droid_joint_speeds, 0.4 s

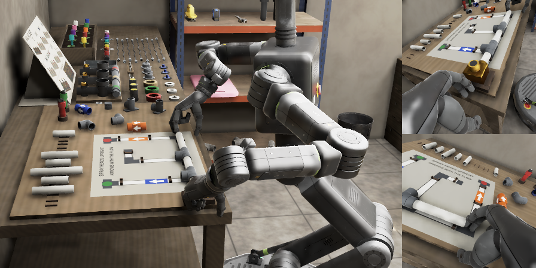R joints 87 17 -90 131 43 -77 101, 309 106 890, -14 32 -94, 91 41 1, 43, tips 15 18 124, 27 77 126, 7 77 126, -10 40 66, -22 39 60. L joints 110 139 -97 101 121 -87 -49, 112 546 885, -11 -33 -94, -95 32 0, 46, tips 15 -17 124, 27 -79 125, 7 -77 125, -10 -40 66, -21 -39 60. Torso joints 227. Base. Camera -186 1687 1571, 25 -89 -38, -96 -28 2

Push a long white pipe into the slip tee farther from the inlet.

[0.01, 0.11, 0.00, 0.02, 0.03, 0.07, -0.07, 0.55, 0.000, 0.000, 0.000, -0.010, -0.005, 0.001, 0.000, -0.003, -0.002, 0.000, 0.000, 0.000, 0.000, 0.000, 0.000, 0.00, -0.03, 0.01, -0.08, 0.00, -0.03, -0.04, 0.42, 0.000, 0.000, 0.000, -0.008, 0.007, 0.003, 0.000, 0.000, 0.000, 0.000, 0.000, 0.000, 0.000, 0.000, 0.000, 0.001, -0.001, 0.000, 0.000]
